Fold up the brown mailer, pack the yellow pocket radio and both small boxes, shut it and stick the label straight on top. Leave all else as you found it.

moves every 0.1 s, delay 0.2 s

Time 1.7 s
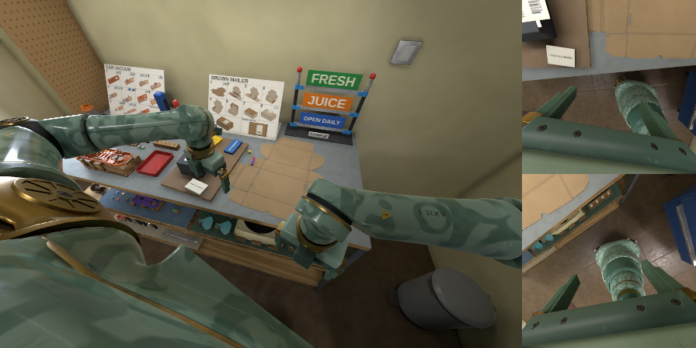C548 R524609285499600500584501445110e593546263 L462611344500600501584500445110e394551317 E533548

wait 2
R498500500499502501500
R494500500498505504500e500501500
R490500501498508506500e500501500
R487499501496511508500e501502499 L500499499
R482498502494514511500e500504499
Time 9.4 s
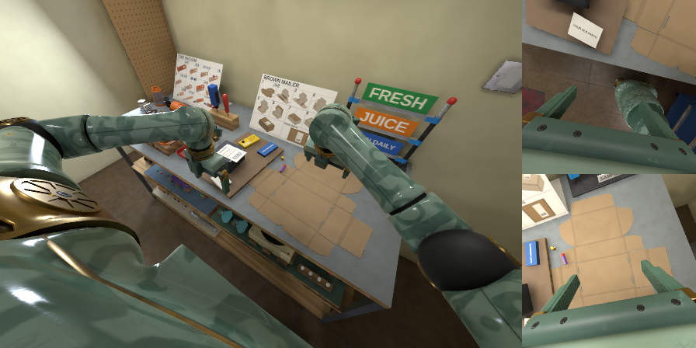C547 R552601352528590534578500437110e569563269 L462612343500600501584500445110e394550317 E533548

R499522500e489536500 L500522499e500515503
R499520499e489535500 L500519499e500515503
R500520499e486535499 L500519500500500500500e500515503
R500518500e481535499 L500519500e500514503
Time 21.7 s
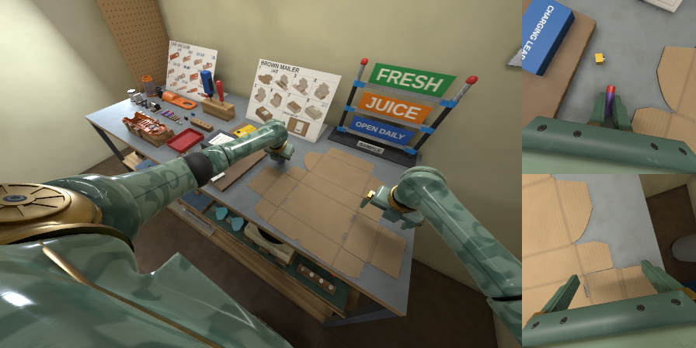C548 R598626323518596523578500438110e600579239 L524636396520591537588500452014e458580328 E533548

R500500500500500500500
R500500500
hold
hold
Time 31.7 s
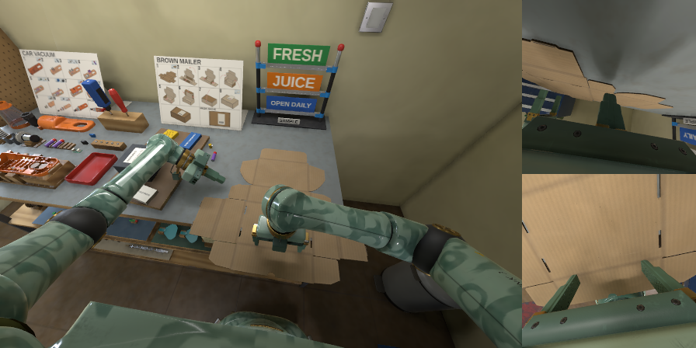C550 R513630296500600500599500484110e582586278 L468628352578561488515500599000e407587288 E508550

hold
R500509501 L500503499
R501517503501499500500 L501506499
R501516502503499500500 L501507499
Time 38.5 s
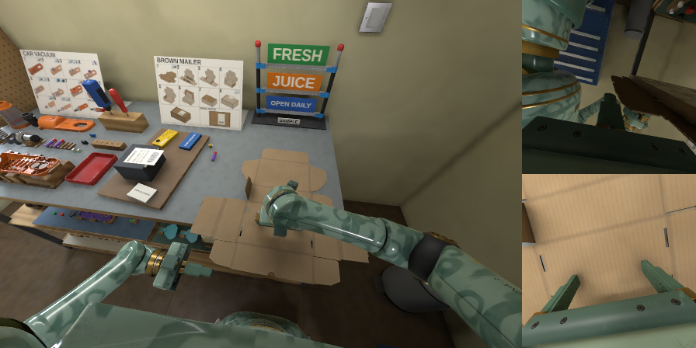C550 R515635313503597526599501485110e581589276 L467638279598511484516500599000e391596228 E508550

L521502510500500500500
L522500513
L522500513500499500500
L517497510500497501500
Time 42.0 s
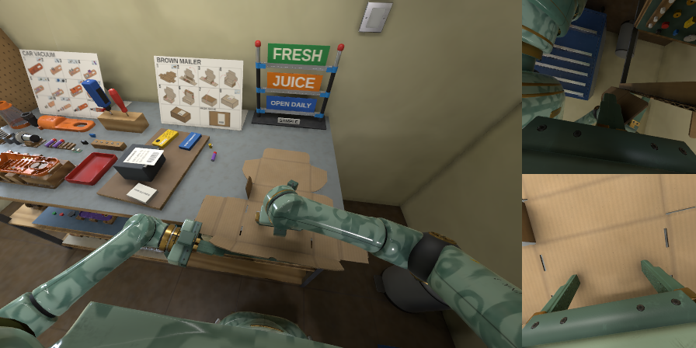C550 R515635314504596526599501484110e581589276 L475632291593534485516500599000e389595238 E508550

L495500503501500502500
L490500506501501505500
L490500510501501505500
L492499513
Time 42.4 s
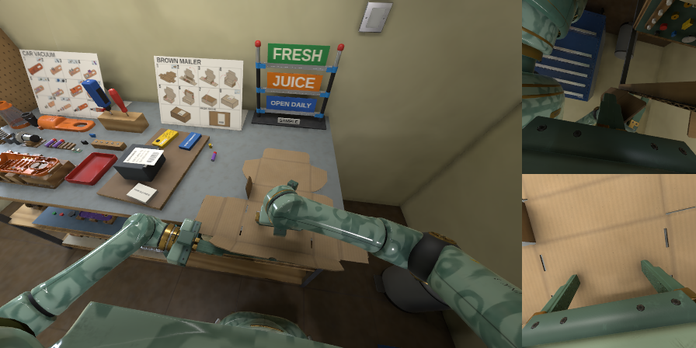C550 R515635314504596526599501484110e581589276 L474632291592535485516500599000e388595238 E508550

L496496517500500501500e503501512
L501493520500500500500e506504515
L507489521500500499500
L513486520499500498500
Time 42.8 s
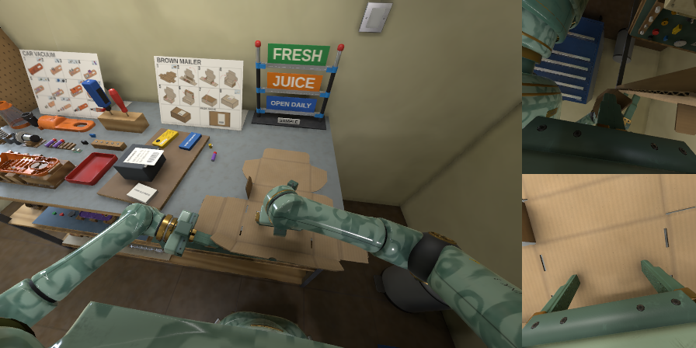C550 R515635314504596526599501484110e581589276 L471631298591540485517500599000e387594243 E508550

L521486516499500497500
L528488510500500497500
L531493502500500498500
L531497494500502498500
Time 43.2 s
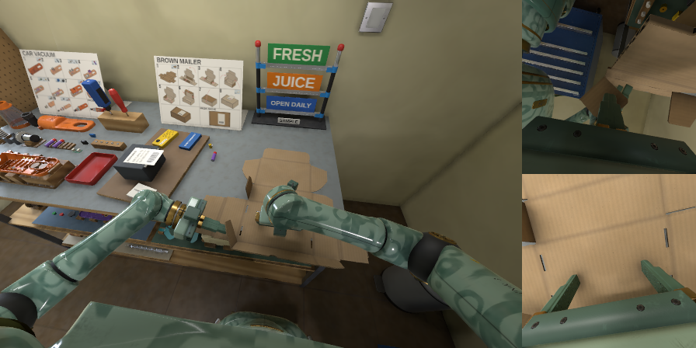C550 R515635314504596526599501484110e581589276 L478626305592536484518500598000e391596251 E508550

L527503486500508498500e518511506
L522507482500513499500e518509510
L517512480500513500500
L512513482500509500500
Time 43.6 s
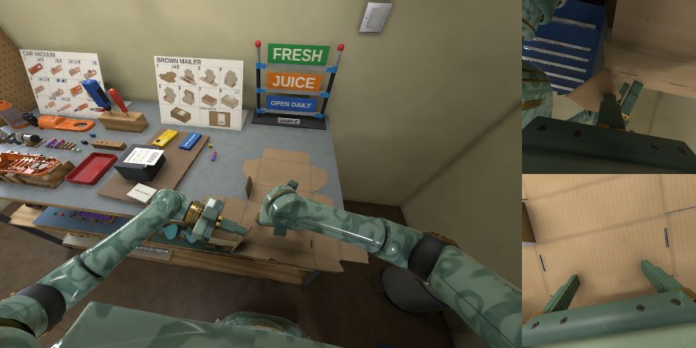C550 R515635314504596526599501484110e581589276 L489625303592534479523500597000e398600255 E508550

L506509490500505500500
L501502498500501500500
L496494508500496500500
L490488516500492500500
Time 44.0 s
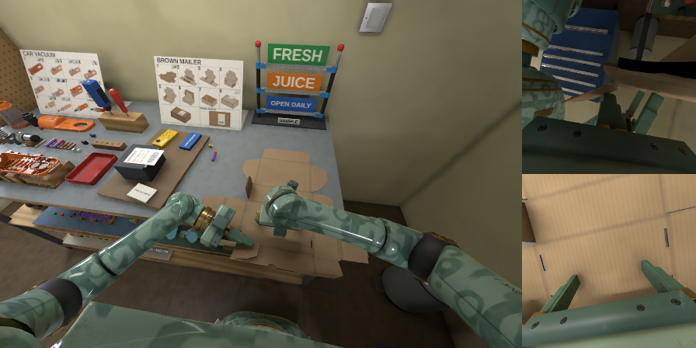C550 R515635314504596526599501484110e581589276 L495630296587534465537500593000e403602258 E508550

L486487519500489500500
L483491518500487501500
L484493514500490500500
L485492511500495500500
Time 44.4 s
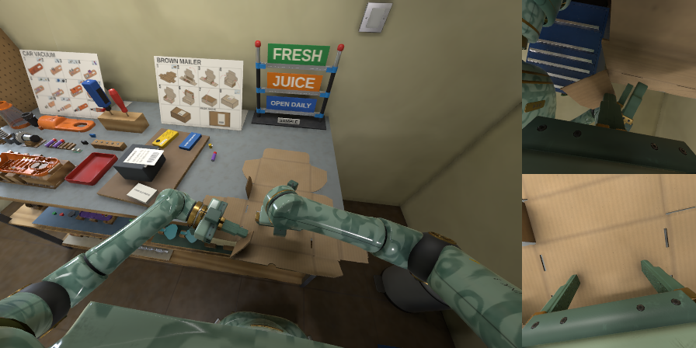C550 R515635314504596526599501484110e581589276 L490625302591534477524500597000e399600256 E508550

L482487510500498500500e489492500
L478481511500499500500e487489502
L477480511
R501504498 L478481510
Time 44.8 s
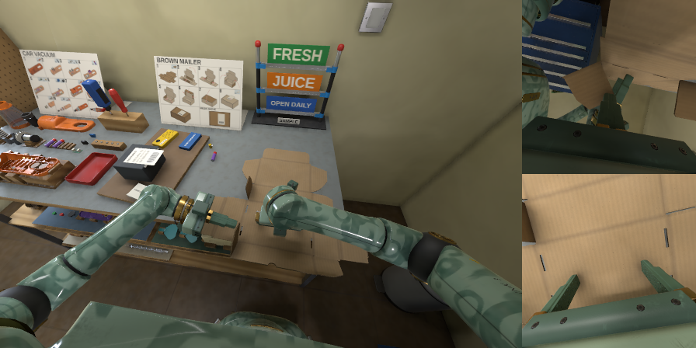C550 R515635314504596526599501484110e581589276 L482620307593534484517500599000e394597254 E508550

R500494497 L487488506
R500484496
R500485497
hold
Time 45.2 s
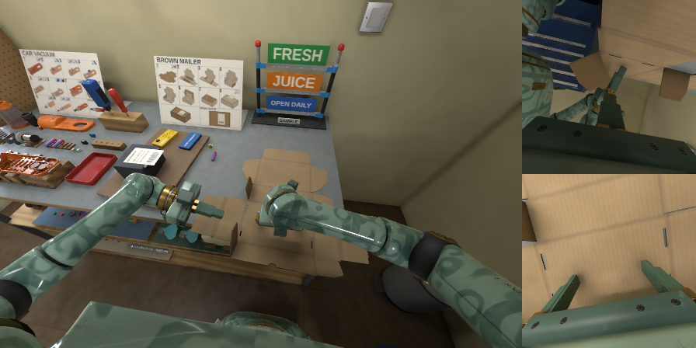C550 R515633313504597526599500485110e581589275 L475614310592535484517500599000e388592255 E508550

R500499500
L500500500
R501498500500501500460 L500499499501501500540
R509491502498503503460 L501493498505507504540
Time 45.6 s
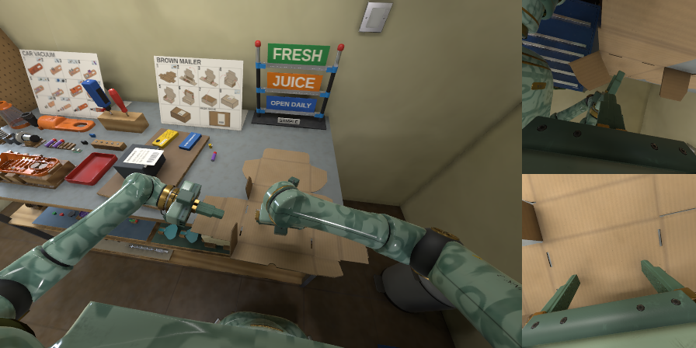C550 R515631312503597526599500485110e582588277 L475614311593534484517500599000e388592256 E508550

R518483506496506506460 L503487497511514508540
R527477511493510510460e527490496 L506482495516520511540
R533476514491515514460 L508480494519524513540
R537481516489518518469 L510482493520525515530
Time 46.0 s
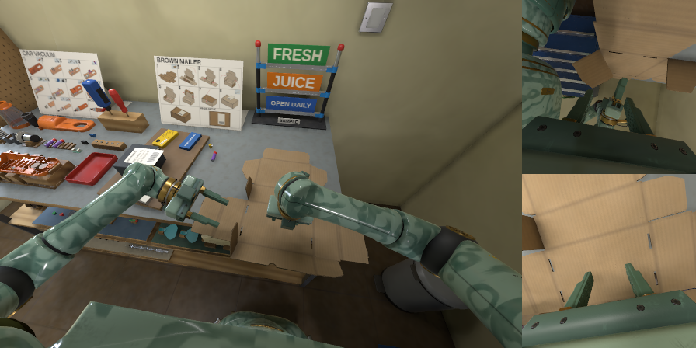C550 R520625314499598521597506478043e586585277 L476610310587544476531491595071e388589261 E508550

R539487518487521520500 L513486492520525515500e517489540
R538492519487522521500 L517493491520525514500
R536495519487522521500 L521498491520525514500
R536496519487523522500 L524502490520526514500
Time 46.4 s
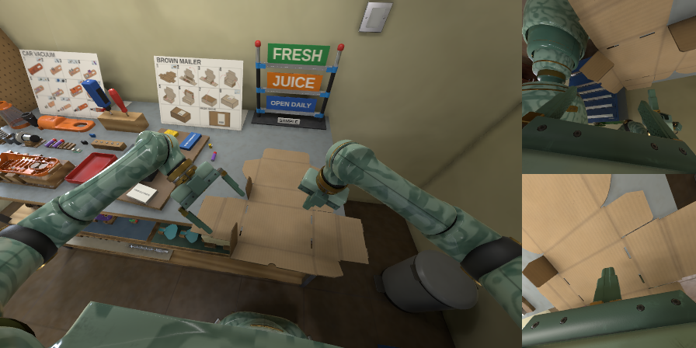C550 R536618322476597508583525449000e601581271 L481603306562570465567476570110e392583277 E508550

R536496519487523522500e514501484 L526504490520526514500
R536496519487522521500e510501487 L527505490520525514500
R535497518487522521500e507500490 L527506489520524514500
R530499517488521521500 L526509490519523513500
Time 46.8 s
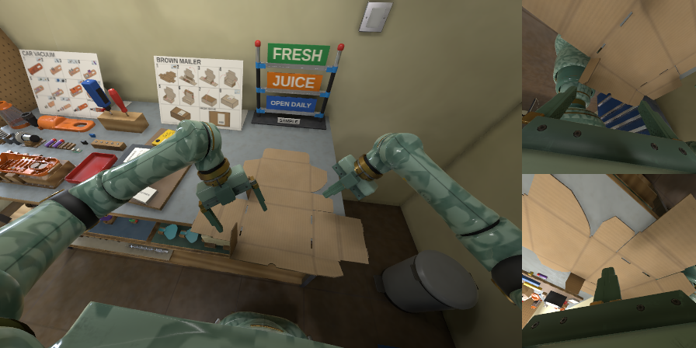C550 R550616329450586502555534423000e609580264 L490604303535588470590476536110e406580294 E508550

R523503515488520519500 L524512490517521512500e546494517
R516507513489519518500 L521519492514518510500e541503507
R511509512489519518500 L519526493511514507500e533512497
R507512511489519517500 L514532495507508504500e520523487
